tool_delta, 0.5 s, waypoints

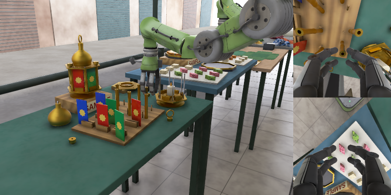R 409 220 1345, 0 100 0, -95 0 -30, 28, tips 19 -22 146, 18 22 146, -18 22 146, -18 -22 146. L 17 320 980, 0 100 0, 33 0 94, 20, tips 18 18 147, 18 -18 147, -18 -18 147, -18 18 147. Base. Camera 422, 0 34 94, 100 0 0

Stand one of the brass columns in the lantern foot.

R500500500500499500501t499500500i500500500m500501500r500500500 L500500500500500500488t500494500i500506500m500505500r500495500 B500501500
